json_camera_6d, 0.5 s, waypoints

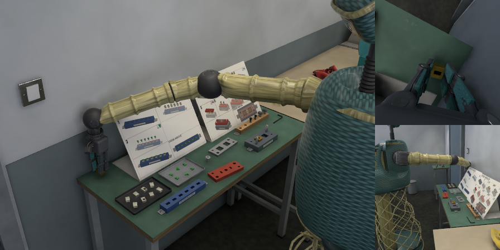R -370 175 1705, 0 87 50, -82 -29 50, 28. Base. Camera 1058, 0 -86 -50
{"arm": {"position": [-0.370, 0.175, 1.705], "rotation": [-0.579, 0.405, -0.708, -0.815, -0.289, 0.502], "gripper": 0.028}, "base": [0.000, 0.000, 0.000]}

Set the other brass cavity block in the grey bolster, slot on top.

{"arm": {"position": [-0.233, 0.180, 1.597], "rotation": [-0.602, 0.403, -0.690, -0.799, -0.305, 0.519], "gripper": 0.000}, "base": [0.000, 0.000, 0.000]}
